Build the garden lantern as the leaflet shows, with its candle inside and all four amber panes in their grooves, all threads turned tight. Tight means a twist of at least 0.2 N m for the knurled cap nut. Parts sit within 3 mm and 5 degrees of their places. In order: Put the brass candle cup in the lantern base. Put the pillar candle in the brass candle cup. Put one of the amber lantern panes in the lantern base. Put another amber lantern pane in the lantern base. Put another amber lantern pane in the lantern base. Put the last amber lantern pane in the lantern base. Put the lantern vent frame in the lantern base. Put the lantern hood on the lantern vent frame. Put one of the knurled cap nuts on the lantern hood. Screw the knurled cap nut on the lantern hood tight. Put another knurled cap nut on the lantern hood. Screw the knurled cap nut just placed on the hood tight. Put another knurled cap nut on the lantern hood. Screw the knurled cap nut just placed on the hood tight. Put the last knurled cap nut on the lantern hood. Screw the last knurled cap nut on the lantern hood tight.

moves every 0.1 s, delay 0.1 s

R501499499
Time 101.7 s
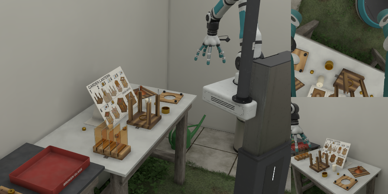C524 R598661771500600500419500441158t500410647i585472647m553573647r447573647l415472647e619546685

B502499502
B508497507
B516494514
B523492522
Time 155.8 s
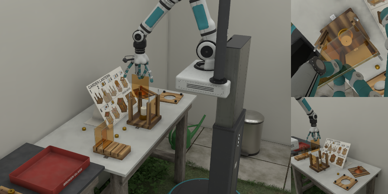C524 R490681744500600500545500589001t500493646i589471645m506508648r494508648l411471645e559545726

R500501496
R501503498
R501504500
R501505501
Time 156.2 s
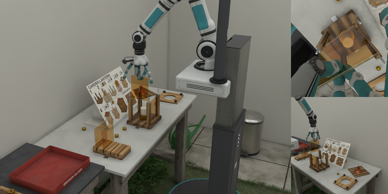C524 R489682742500600500545500589001t500493646i589471645m506508648r494508648l411471645e558546726

R501504501
R502504500
hold
hold
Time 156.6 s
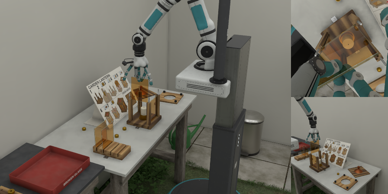C524 R489684742500600500545500589001t500493646i589471645m506508648r494508648l411471645e556546726

hold
R500508499
R499518497
R499529496
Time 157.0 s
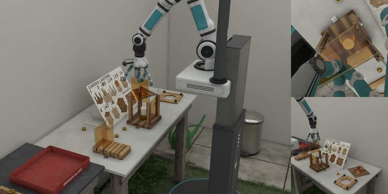C524 R489686742500600500545500589001t500493646i589471645m506508648r494508648l411471645e555547726

R499536497
R500543498
R501546499
R502543500
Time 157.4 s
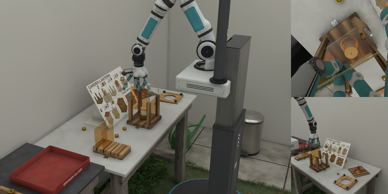C524 R488702740501600500545500589001t500493646i589471645m506508648r494508648l411471645e541553729

R502535501
R502524501m489488490r513486488
R502515500
R502508500
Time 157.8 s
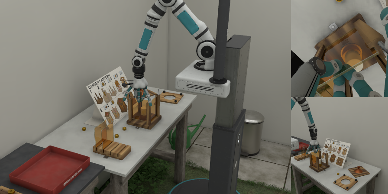C524 R488718740501600500545500589001t500493646i589471645m506508648r494508648l411471645e529562732

R501504500
hold
hold
hold
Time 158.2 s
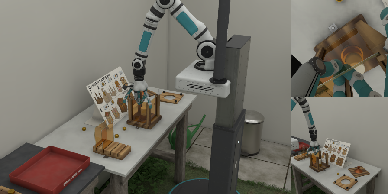C524 R488721740500600500545500589001t500493646i589471645m506508648r494508648l411471645e527564732

hold
hold
R501500501
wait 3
R501501500t500508496m495494496r507493495
R501501500500501500500t500499500m500499500r500499500
Rm500501500r500501500
Rm500501500r500501500
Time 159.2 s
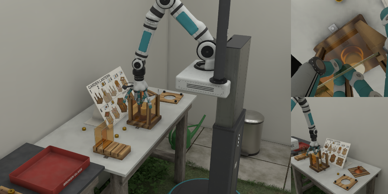C524 R488721740500600500545500589003t500492646i589471645m506508649r494508648l411471645e526564732

Rt500500499m500501499r500501499
Rt500499499m500501499r500501499
Rt500495500i502499499m502503499r498503499l498500499
Rt500491500i512496493m504505499r497505499l488496494
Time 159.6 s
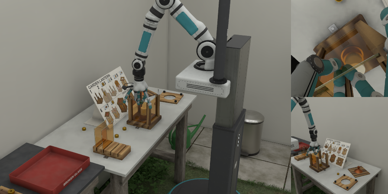C524 R488721740500600500545500589007t500490646i589471645m507510648r493510648l411471645e526564732

Rt500492501i513496492m503504499l484495491
Rt500496501i513496492r498503500l485495490
R501493501i512496492r499501500l489496492
R501481501i509497493l491497492
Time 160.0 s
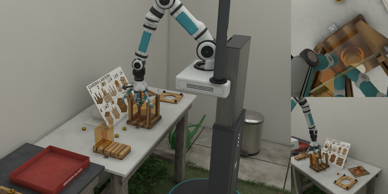C524 R488721740500600500545500589019t500482646i603467637m510514647r490514647l396466637e526564732

R499470496500497500500i508497493l493498494
R492466483500490500500
R484470470500482500500i502499498l498499498
R477483459500474500500i502499498
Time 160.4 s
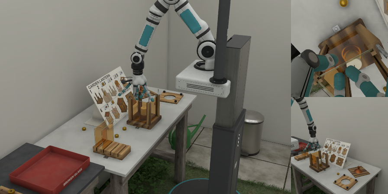C524 R485709735500600500536500593019t500483647i609465633m510514647r490514647l391465633e534558728

R473494453500470500500i503499498
R471498451499469500500i504499496l496499496
R472498451499469500500
R473498451499469501500
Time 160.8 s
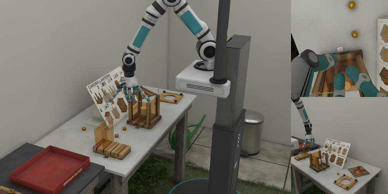C524 R473706715500600500492500600019t500483647i611464631m510514647r490514647l391464632e532559718

R472497451499469501500
R472497451499469500500
R472498451500469500500
R472498451500469501500
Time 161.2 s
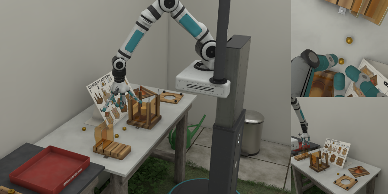C524 R460705693500600500448500585019t500483647i613464629m510514647r490514647l391464632e526564708

R473499452499469501500
R474502455499471500500
R478508462499476500500
R487516475499485501500
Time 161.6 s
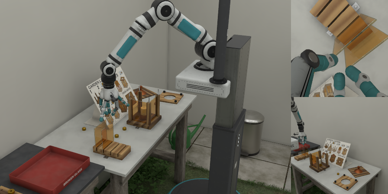C524 R448706673500600500416500554019t500483647i613464629m510514647r490514647l391464632e520573698

R495518488499492501500
R499510497
hold
hold
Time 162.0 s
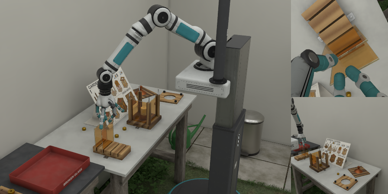C524 R445712668500600500410500544019t500483647i613464629m510514647r490514647l391464632e516580694

hold
hold
R501512500
R501524500501500500500
R502527500
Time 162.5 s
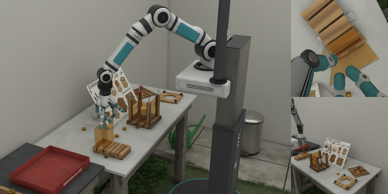C524 R445714668500600500411500545019t500483647i613464629m510514647r490514647l391464632e515581694

R501521500
R502512501
hold
hold
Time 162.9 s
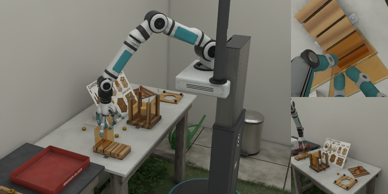C524 R445724668500600501411500545019t500483647i613464629m510514647r490514647l391464632e512587692

hold
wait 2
Rt500504500m497497500r502497500
Rt500505500m497496500r503496500
Rt500505500m496496500r503496500
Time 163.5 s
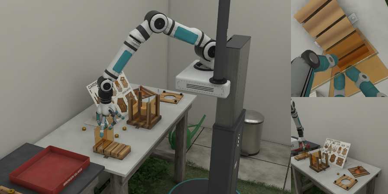C524 R445724668500600500411500545016t500484647i613464629m510513647r490513647l391464632e512587692

Rt500505500m496495500r503495500
Rt500505500m496495500r503495500
Rt500505500m496495500r504495500
Rm495494501r506494501
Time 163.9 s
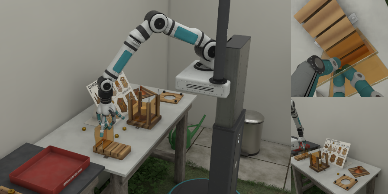C524 R445724668500600500411500545005t500490647i613464629m506508648r493508648l391464632e512587692

Rt500504497m496495497r505496497l497499497
Rt500510493i496501503m493491492r507492492l499500499
Rt500516489i494502505m490487487r510488487l502501502
Rt500517489i494502505m489487487r510488488l505502504
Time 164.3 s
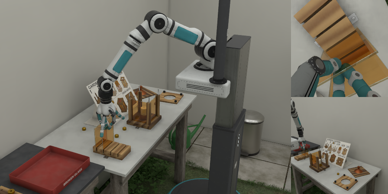C524 R445724668500600501411500545002t500491646i611464631m506507648r494507648l391465633e512587692

Rt500516490i494502505m489486489r511487489l506502505
Ri494502505l506502504
Rt500515491i494502504l506502504
Ri494502504
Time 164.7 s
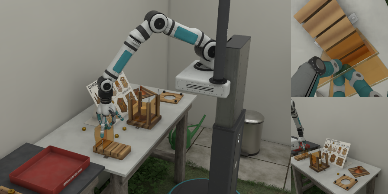C524 R445724668500600501411500545001t500493646i604466636m506507648r494507647l398467638e512587692

Ri494502504l506502504
Ri493502504l506502504
R501497500
Ri494502504
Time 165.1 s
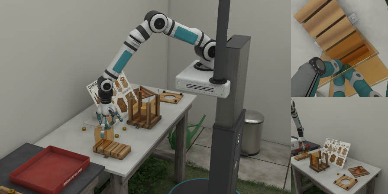C524 R445724668500600501411500545001t500493646i596469641m506507648r494507647l404469643e512587692

hold
Ri495502503
hold
R502496501
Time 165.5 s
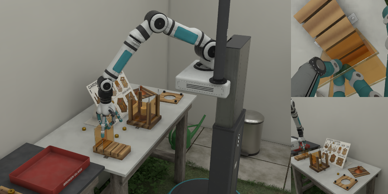C524 R445723668500600501411500545001t500493646i591471644m506507648r494507647l406470644e512587692

R502485501
R502472502
R504460506
R507456513
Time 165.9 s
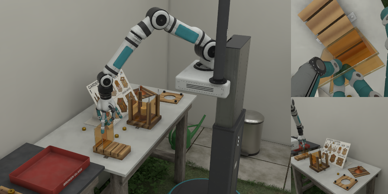C524 R446716668500600500411499545001t500493646i590471645m506507648r494507647l406470644e514583693

R511461526
R516468537
R518472543
R518472543
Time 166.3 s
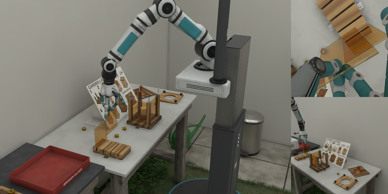C524 R451700680499600500411499545001t500493646i590471645m506507648r494507647l406470644e522570700

R518472542500500499500
R518472542
R519472542
R519472543
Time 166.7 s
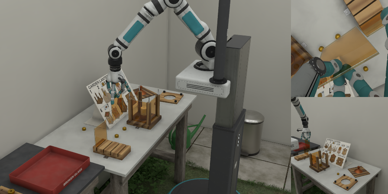C524 R458689699500600500410500545001t500493646i590471645m506507648r494507647l406470644e532559710

R518472543
R518472542
R518472542
R518473543
